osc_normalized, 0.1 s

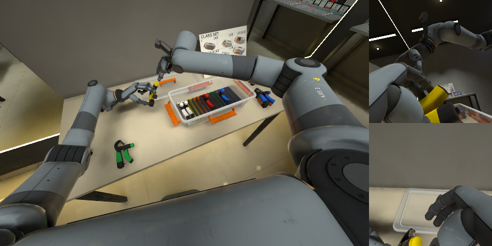R 682 -7 271, -6 53 -84, 99 -8 -12, 44, tips 17 16 124, 26 77 124, 6 77 125, -13 40 67. L 610 60 199, -26 -84 -48, -29 54 -79, 53, tips 16 -13 124, 27 -84 125, 6 -80 125, -14 -43 56. Base. Camera 121 -15 658, 55 -11 -83, -20 -98 0

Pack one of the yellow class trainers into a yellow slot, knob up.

[0.000, 0.000, 0.000, 0.000, 0.000, 0.000, 0.08, 0.000, 0.000, 0.000, 0.000, 0.000, 0.000, 0.000, 0.000, 0.000, 0.000, 0.000, 0.000, 0.000, 0.000, 0.000, 0.000, 0.000, 0.000, 0.20, 0.000, 0.000, 0.000, 0.000, 0.000, 0.000, 0.000, 0.000, 0.000, 0.000, 0.000, 0.000, 0.000, 0.000, 0.000]
